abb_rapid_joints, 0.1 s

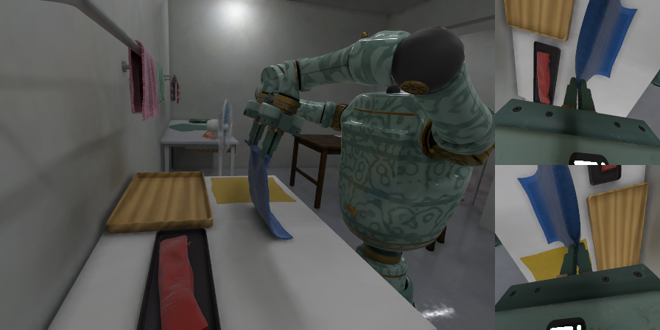R joints 107 29 -77 109 127 -122 30, 487 -87 239, 30 5 -95, 95 1 30, 6. L joints 127 25 -101 106 126 -95 19, 488 64 237, 30 -5 -95, -95 -1 -30, 5. Torso joints 297. Base. Camera 693 702 386, -23 -94 -26, -97 22 6
T_ROB_R: MoveAbsJ [106.8,29.0,-76.5,108.9,127.4,-121.9,30.1], vmax, fine, tool0;
T_ROB_R: g_MoveTo 5.7;
T_ROB_L: MoveAbsJ [126.8,25.2,-100.6,106.3,126.5,-94.5,18.6], vmax, fine, tool0;
T_ROB_L: g_MoveTo 5.1;
Set_torso [296.9];
Set_base [0.0,0.0,0.0];

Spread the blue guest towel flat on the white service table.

T_ROB_R: MoveAbsJ [107.4,27.2,-75.3,102.1,126.2,-123.0,25.3], vmax, fine, tool0;
T_ROB_R: g_MoveTo 6.0;
T_ROB_L: MoveAbsJ [126.4,23.8,-99.6,99.0,127.0,-96.2,13.8], vmax, fine, tool0;
T_ROB_L: g_MoveTo 5.9;
Set_base [0.0,-0.1,0.0];
